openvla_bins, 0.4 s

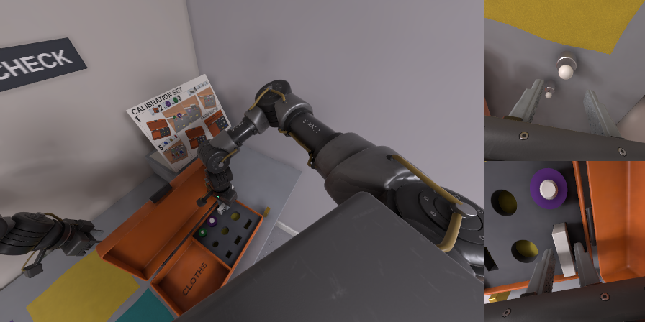R -76 183 679, 0 66 75, -83 -41 36, 27. L -474 267 551, 15 49 86, -83 -41 37, 56. Base. Head -30 48. Camera 705, 0 -67 -74

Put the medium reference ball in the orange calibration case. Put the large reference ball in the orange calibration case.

130 108 108 126 135 138 63 128 128 128 128 128 128 130 128 128 128 128 128
